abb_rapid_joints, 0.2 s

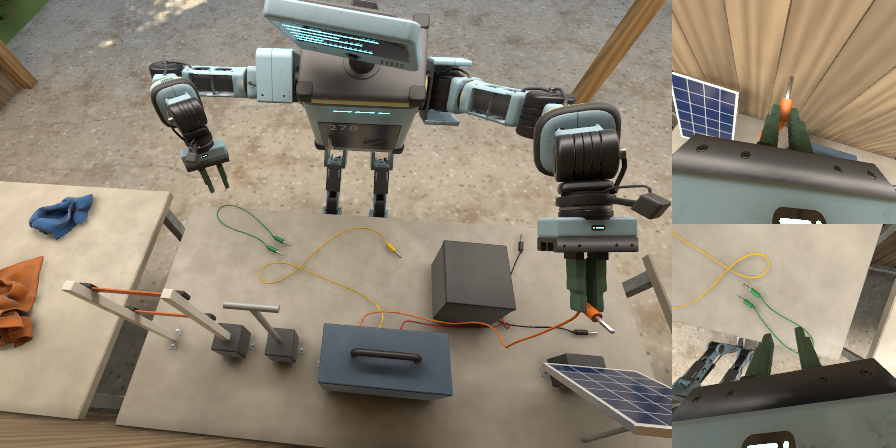R joints 64 92 -18 130 99 -86 16, 386 -383 231, 32 14 -94, 42 -91 0, 31. L joints 145 33 -90 52 74 -64 28, 753 349 516, 87 8 -49, 10 -99 2, 13. Torso joints 425. Base. Camera 930 19 997, -50 -7 -86, -9 100 -2
T_ROB_R: MoveAbsJ [63.8,91.7,-17.6,130.0,99.3,-86.0,15.8], vmax, fine, tool0;
T_ROB_R: g_MoveTo 30.8;
T_ROB_L: MoveAbsJ [144.8,32.8,-89.5,52.2,74.2,-63.7,28.2], vmax, fine, tool0;
T_ROB_L: g_MoveTo 13.0;
Set_torso [424.7];
Set_base [0.0,0.0,0.0];

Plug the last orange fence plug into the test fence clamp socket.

T_ROB_R: MoveAbsJ [63.8,91.9,-17.7,130.0,99.5,-85.8,15.6], vmax, fine, tool0;
T_ROB_L: MoveAbsJ [145.2,30.8,-90.9,55.3,73.5,-66.5,33.5], vmax, fine, tool0;
T_ROB_L: g_MoveTo 0.0;
